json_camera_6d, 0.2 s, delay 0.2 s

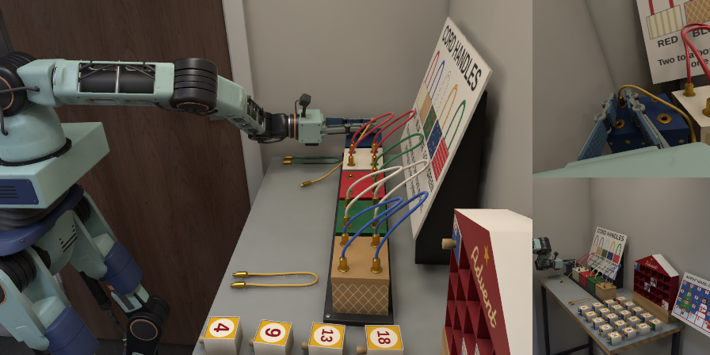R 265 -135 1255, 100 -1 -4, -3 47 -88, 20. Base. Camera 584, -11 -89 -45
{"arm": {"position": [0.265, -0.135, 1.255], "rotation": [-0.024, -0.882, -0.470, -0.034, 0.471, -0.882], "gripper": 0.020}, "base": [0.000, 0.000, 0.000]}

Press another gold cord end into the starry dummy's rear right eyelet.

{"arm": {"position": [0.265, -0.136, 1.257], "rotation": [-0.023, -0.882, -0.471, -0.034, 0.472, -0.881], "gripper": 0.021}, "base": [0.000, 0.000, 0.000]}
